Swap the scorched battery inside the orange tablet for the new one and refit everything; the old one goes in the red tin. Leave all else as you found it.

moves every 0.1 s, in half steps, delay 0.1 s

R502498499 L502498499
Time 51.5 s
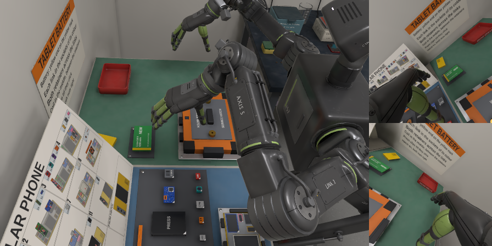C547 R516642472500600500400500502096t515488623i521606624m504606625r487607622l472604602e576629530 L507635376500600500600500499096t515512623i521394624m504394625r487393622l472396602e548610305

hold
Ri501500500r500489501l500498501
Ri502500500m501500500r500458494l502476507
Rm502500500r502437467l506446496 L503498498
Rm502500500r503449447l507439468
Ri501500500r502476456l505461455
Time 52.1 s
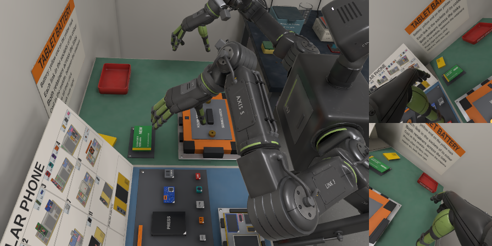C547 R516642472500600500400500502096t515488623i523605624m505606625r488551603l476563606e576629530 L507635375500600500600500499096t515512623i521394624m504394625r487393622l472396602e548610305

Rr501496479l501489465
Rl500501483
Rr500500498
R503492498r500501496l501500497 L502492499
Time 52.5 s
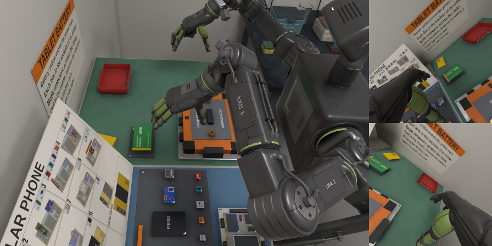C547 R516642472500600500400500502096t515488623i524605624m506606625r490539570l478539562e576629530 L507635375500600500600500499096t515512623i521394624m504394625r487393622l472396602e548610305

R503478498e500482500 L502480499e500482500
R502462499r500500498e500464500 L502464499e500464500
R502450499r500500499e500456500 L503450498e500454500
R502446499e499454498 L503446498e501454502
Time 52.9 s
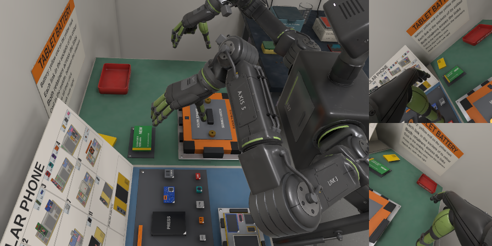C547 R517636472500600500400500502096t515488623i524605624m506606625r490540567l479539560e576622530 L507629375500600500600500499096t515512623i521394624m504394625r487393622l472396602e548603305

R502456499e499460498 L502456499e501460502
R503462498e500466500 L502464499e498466501
R503464498e501466502 L503466500e499466498
R502472499e505468504 L504472499e498468497
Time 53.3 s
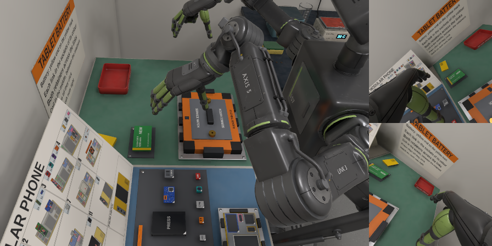C547 R517626472500600500400500502096t515488623i524605624m506606625r490540566l479539560e576613530 L507620375500600500600500499096t515512623i521394624m504394625r487393622l472396602e548595305

Le499482498
hold
hold
hold
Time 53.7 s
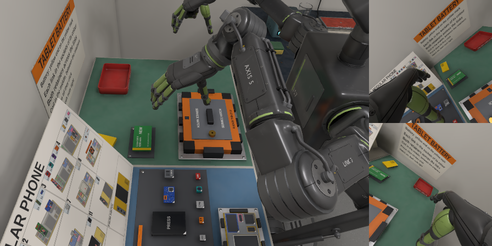C547 R516625472500600500400500502096t515488623i524605624m506606625r490540566l479539560e576611530 L507618376500600500600500499096t515512623i521394624m504394625r487393622l472396602e548593305

R503496498
Rt500508501i500489501m500492500 L502498493
Rt500512501i500485501m500488500 L506498472
Rt500513501i500487500m500488500 L511498449
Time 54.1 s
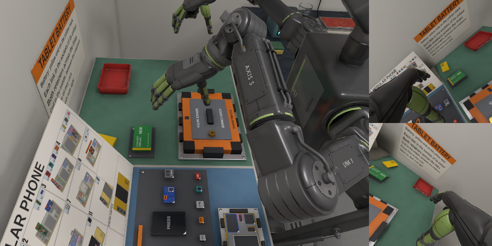C547 R516624472500600500400500502087t515495624i524595626m506599625r490540566l479539560e576611530 L507617373500600500600500499096t515512623i521394624m504394625r487393622l472396602e550594303

Rt500512500i500489500m500488500 L515498425
Rt500513500i500488500m500488500 L519498407
Rt500513500i500488500m500488500 L522498397
Rt500512500i500488500m500488500 L520498396e573530434
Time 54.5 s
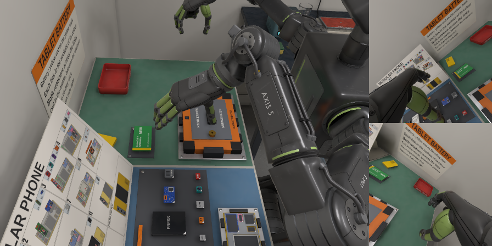C547 R517624472500600500400500502057t515510624i524580625m506584625r490540566l479539560e576611530 L511618354500600500600500499096t515512623i521394624m504394625r487393622l472396602e561600289

Rt500511500i500488500m500488500 L520498398500500500500e576528441
Rt500509500i500495500m500488500 L519496407
Rt500508500i500495500m500495500 L515498425
Rt500503500m500495500 L511498446
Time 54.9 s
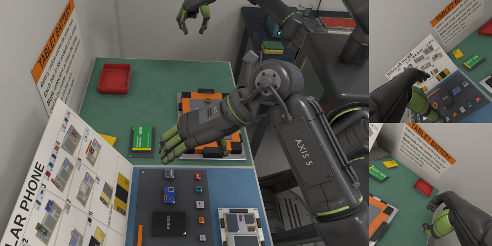C547 R517624471500600500400500502033t515522624i524571625m506571625r490540566l479539560e576611530 L515618334500600500600500499096t515512623i521394624m504394625r487393622l472396602e576606278

Rt500503500 L506498475
Rt500505499i500496499m500495499r500500499l500500499
Rt500501500i500499500m500499500
Ri500501500
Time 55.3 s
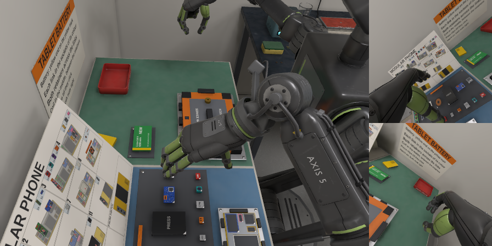C547 R517624472500600500400500502025t515526624i524566625m506567625r490540566l479539559e576611530 L515618331500600500600500499096t515512623i521394624m504394625r487393622l472396602e578607277

Rt500499500
Ri500501500
R503496500r500500501l500500501 L503496500
hold
L503496500
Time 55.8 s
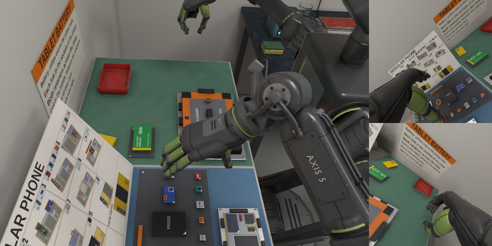C547 R517624472500600500400500502028t515526624i524568625m506568625r490540567l479539560e576611530 L515617331500600500600500499096t515512623i521394624m504394625r487393622l472396602e578607277

R503498500
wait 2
B495504502
B485512505
B473522509
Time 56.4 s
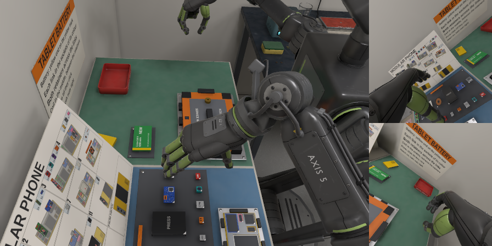C547 R518625470500600499400500501028t515526624i524568625m506568625r490540567l479539560e578611528 L517618329500600499600500500096t515512623i521394624m504394625r487393622l472396602e581607275

B465529512
B462532513
L504498495 B465528511
B474521508
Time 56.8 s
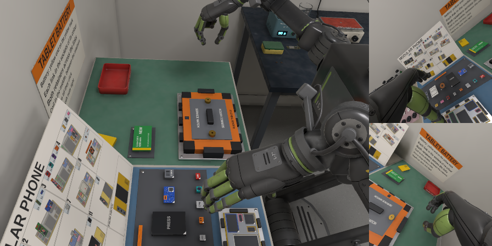C547 R534623451499600500400499497028t515526624i524568625m506568625r490540567l479539560e589611513 L538617310499600500600501503096t515512623i521394624m504394625r487393622l472396602e602607260

B487510504
hold
hold
hold
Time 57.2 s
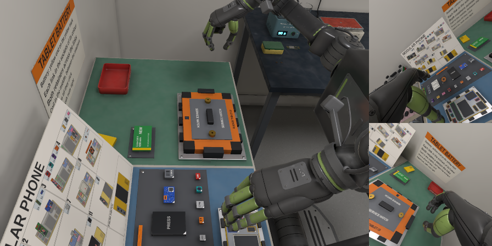C547 R535624450500600500400500497028t515526624i524568625m506568625r490540567l479539560e592611510 L540617309500600500600500504096t515512623i521394624m504394625r487393622l472396602e605606258

hold
hold
hold
hold
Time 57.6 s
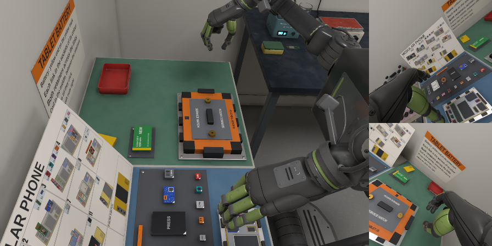C547 R535624448500600500400500497028t515526624i524568625m506568625r490540567l479539560e592611510 L541617308500600500600500504096t515512623i521394624m504394625r487393622l472396602e606607258

hold
hold
hold
R504500495497500500500
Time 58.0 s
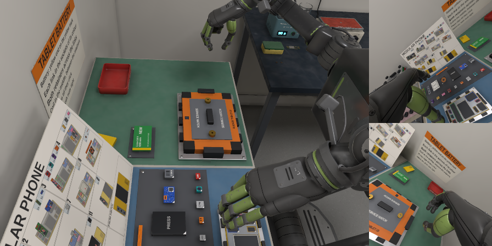C547 R535624449500600500400500497028t515526624i524568625m506568625r490540567l479539560e592611510 L541617308500600500600500504096t515512623i521394624m504394625r487393622l472396602e606607258

R503502488493502498500
R504506482486502495500
R503510475482502493500e500502500
R505512468478504492500e503496500
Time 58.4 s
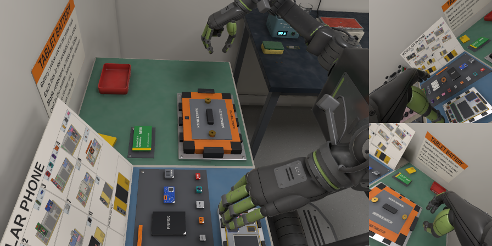C547 R536626444503600491400503498028t515526624i524568625m506568625r490540567l479539560e591612510 L541617308500600500600500504096t515512623i521394624m504394625r487393622l472396602e606607258

R508512461473506488500
R510514454468508485500
R511514449462510481500e500502500
R513512445457512477500e503500500
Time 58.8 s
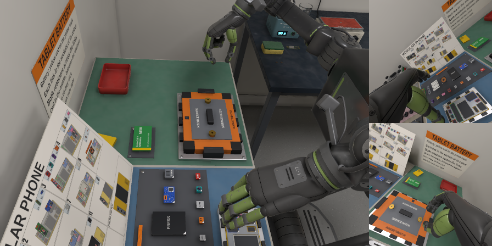C547 R538629433513593467401515501028t515526624i524568625m506568625r490540567l479539560e591612510 L541617308500600500600500504096t515512623i521394624m504394625r487393622l472396602e606607258

R515508441454516473500e500504500
R517506437451520467500e496506498
R515500435448522462500e500502500
R514494436444526454500e501504502
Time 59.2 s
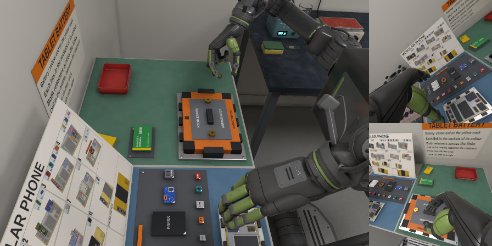C547 R541630418527570433409540505028t515526624i524568625m506568625r490540567l479539560e591613510 L541617308500600500600500504096t515512623i521394624m504394625r487393622l472396602e606607258

R512486440442532448500e500506500
R504480444441536440500e498510501
R496478450439538434500e501506502
R485476458439542428500e502508503
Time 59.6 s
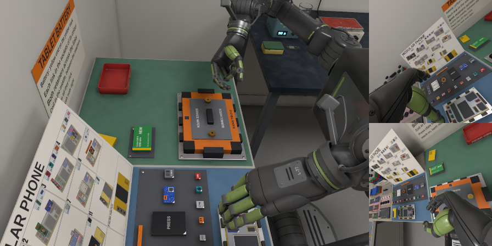C547 R542624404525519405437578499028t515526624i524568625m506568625r490540567l479539560e590614510 L541617308500600500600500504096t515512623i521394624m504394625r487393622l472396602e606607258

R474474470440546420500e501506502
R461480479440550413500e501506502
R448488492439552408500e502508503
R436498506437554402500e501508502
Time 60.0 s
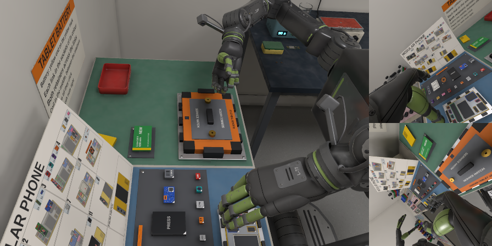C547 R532618399483470406492595471028t515526624i524568625m506568625r490540567l479539560e590616510 L541617308500600500600500504096t515512623i521394624m504394625r487393622l472396602e606607258

R428508518436556398500e497510500
R426516525435556396500e495504496
R430518524432554396500
R438512515430552397500
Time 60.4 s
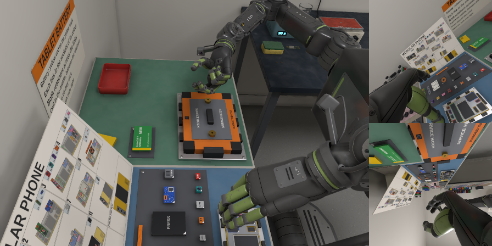C547 R513622405422470445533555424028t515526624i524568625m506568625r490540567l479539560e589616509 L541618308500600500600500504096t515512623i521394624m504394625r487393622l472396602e606607258

R449498499430548403500
R462492487431544407500
R476492478435542409500e461460467
R489500476440542413500e463450463
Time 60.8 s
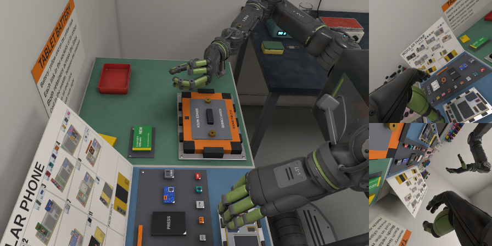C547 R502623404404519481517486402028t515526624i524568625m506568625r490540567l479539560e581610503 L541617308500600500600500504096t515512623i521394624m504394625r487393622l472396602e606607258

R500510477444544417500e468450462
R511522481449550418500e471448459
R520530490455554419500e475448458
R526538500457562422500e480448458
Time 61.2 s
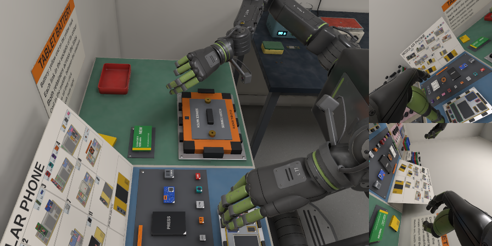C547 R504630401428569495462455419028t515526624i524568625m506568625r490540567l479539560e575599495 L541617308500600500600500504096t515512623i521394624m504394625r487393622l472396602e606607258

R527544512462568425500e483452458
R524546524467572435500e488456461
R521546534469578440500e491458462
R518540539471582449500e491466466
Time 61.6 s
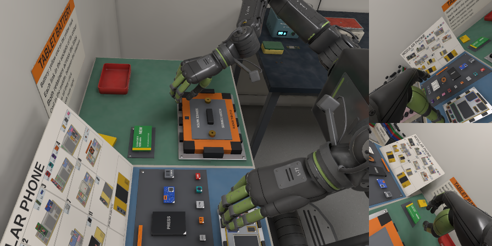C547 R511642406471596500410473467028t515526624i524568625m506568625r490540567l479539560e572589486 L541617308500600500600500504096t515512623i521394624m504394625r487393622l472396602e606607258

R517536542475582458500e493472468
R517530542480582465500e493474468
R519522541484580469500e494476469
R522518541489578476500e495476471
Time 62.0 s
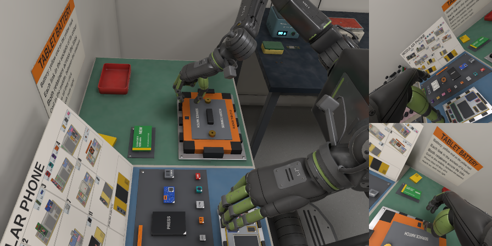C547 R516649414498600493405500530028t515526624i524568625m506568625r490540567l479539560e571583480 L541617308500600500600500504096t515512623i521394624m504394625r487393622l472396602e606607258

R523512543492576481500e496478472
R523506540496574485500e498478474
R527502538499572488500e499480473
R526498533501566492500e499482476
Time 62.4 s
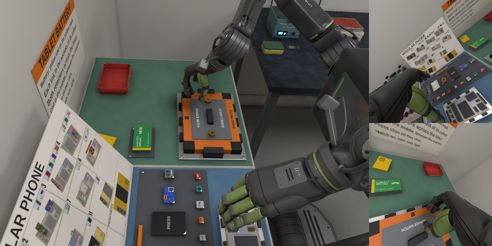C547 R521651423504599488437512576028t515526624i524568625m506568625r490540567l479539560e570579474 L541617308500600500600500504096t515512623i521394624m504394625r487393622l472396602e606607258

R526494530504560495500e499484476
R526492528508556497500e500484477
R525490526508552497500e500488480
R524490524509544498500e499488483
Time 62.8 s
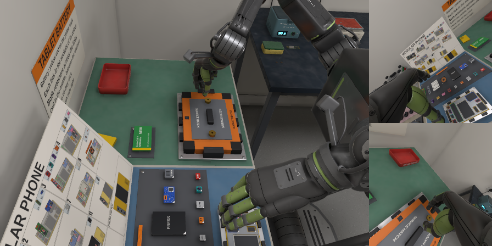C547 R526650429502600491475510596028t515526624i524568625m506568625r490540567l479539560e571575470 L541617308500600500600500504096t515512623i521394624m504394625r487393622l472396602e606607258

R523488520509540498500e501488484
R521488517507534499500e502490486
R518488514507530499500
R515490513507524499500
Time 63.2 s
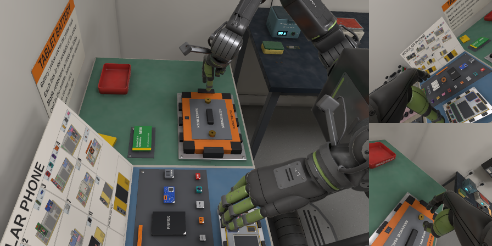C547 R531648433501600496503504600028t515526624i524568625m506568625r490540567l479539560e571573467 L541617308500600500600500504096t515512623i521394624m504394625r487393622l472396602e606607258

R513492510506518501500
R511492507503514500500
R506494505503510500500
hold
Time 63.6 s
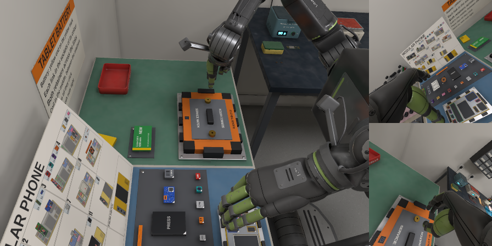C547 R533646434500600500514500599028t515526624i524568625m506568625r490540567l479539560e571572466 L541617308500600500600500504096t515512623i521394624m504394625r487393622l472396602e606607258

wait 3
R502498503
hold
R502498503
hold
hold
R502514506
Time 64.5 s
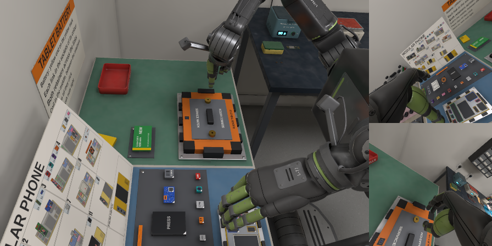C547 R533646434500600500514500599028t515526624i524568625m506568625r490540567l479539560e571572466 L541617308500600500600500504096t515512623i521394624m504394625r487393622l472396602e606607258

R501532507
R502548509
R503556508
R502558506
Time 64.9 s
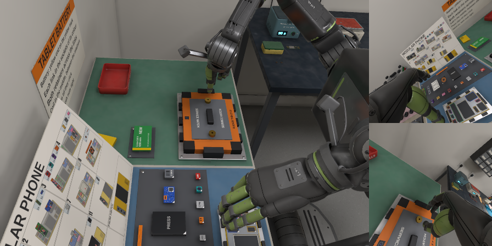C547 R533656436500600500514500599028t515526624i524568625m506568625r490540567l479539560e568577467 L541617308500600500600500504096t515512623i521394624m504394625r487393622l472396602e606607258

R502556503
R504544502e485516491
R502530503
R501516502
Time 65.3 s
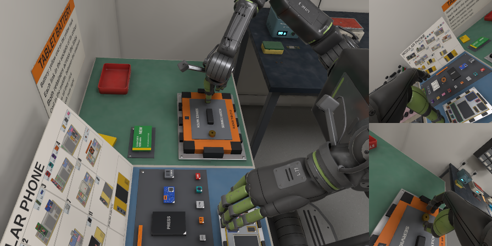C547 R533666436500600500514500599028t515526624i524568625m506568625r490540567l479539560e565581465 L541617308500600500600500504096t515512623i521394624m504394625r487393622l472396602e606607258

R503510500
hold
hold
hold
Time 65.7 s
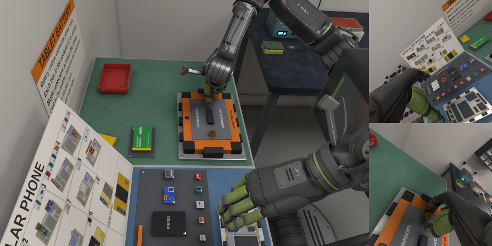C547 R533668436500600500514500599028t515526624i524568625m506568625r490540567l479539560e564582465 L541617308500600500600500504096t515512623i521394624m504394625r487393622l472396602e606607257

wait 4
R501500502t500504500i500495500m500495500
hold
R501500502500498500500i500495500m500495500
Rt500503500i500495500m500495500
Rt500503500i500495500m500495500
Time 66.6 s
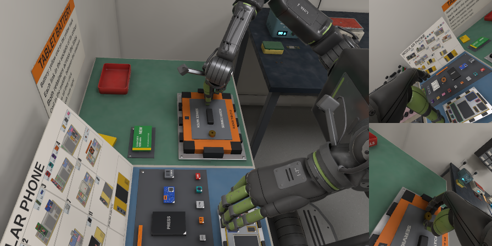C547 R533668436500600500514500599019t515529624i524563625m506563625r490540567l479539560e564582465 L541617308500600500600500504096t515512623i521394624m504394625r487393622l472396602e606607258

R502500503500496500500t500499500i500495500m500494500
R502500503500480500500t500501500i500499500m500498499
R501498502500458500500t501510497i499496498m500495497r500500498l500500499
R501498502498426501500t501521494i498492497m500492496r500500497l501500497e514510545
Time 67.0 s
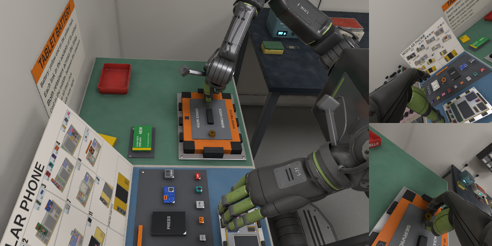C547 R533668436500600500503500600016t515528624i524560626m506559626r490540567l479539560e565581466 L541617308500600500600500504096t515512623i521394624m504394625r487393622l472396602e606607258

R501500502498398501500t502527490i498488495m500489494e521530580
R502498503498388501500t501525491r500500497l501501497e532544600
R500498503498386501500t501525491i498487496m499488495r500500497l501500497e547544603
R500498503500386500500r500500497e562550606
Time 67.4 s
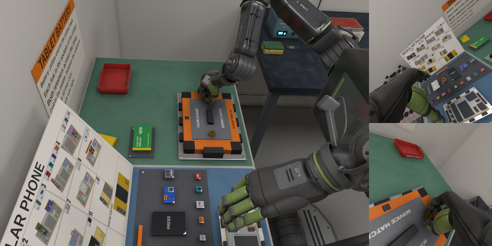C547 R533668436500600500433501574013t516531624i524559625m507559625r490540563l479540556e572589486 L541617308500600500600500504096t515512623i521394624m504394625r487393622l472396602e606607258

R501498502501386502500i498489496r500500497l500500498
R501498502498392501500
R501498502498400501500i497488495r500501497l500500498e578536571
R501498502498412501500
